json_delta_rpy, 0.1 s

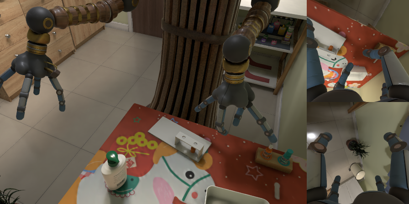R 707 -300 200, 50 -5 -87, 54 -76 35, 195, tips 0 -110 179, 110 0 179, 0 109 179, -110 0 179. L 402 345 129, 17 21 -96, -95 30 -11, 50, tips 0 34 178, 146 0 157, 0 -35 179, -146 0 157. Base. Camera 1004 375 762, -63 -36 -69, -50 87 0

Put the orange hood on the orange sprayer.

{"left": {"position": {"x": 2.4, "y": -14.6, "z": -0.7}, "rotation": {"roll": -1.7, "pitch": 3.3, "yaw": 1.6}}}
